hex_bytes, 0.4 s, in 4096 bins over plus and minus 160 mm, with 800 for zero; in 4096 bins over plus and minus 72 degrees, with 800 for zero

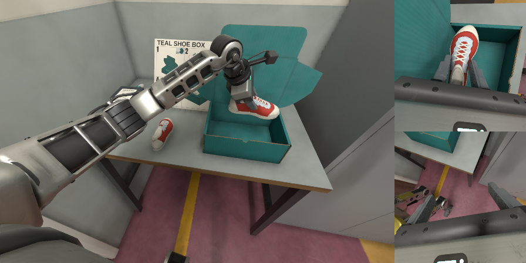R 409 186 73, -21 84 50, 92 0 39, 110. L 186 285 428, 57 79 21, -16 36 -92, 38. Base. Head 17 45. Camera 1274, 0 71 71, 100 0 0

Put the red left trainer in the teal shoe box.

8008008008008008000006A180EA707FA80580BBED800800800800800
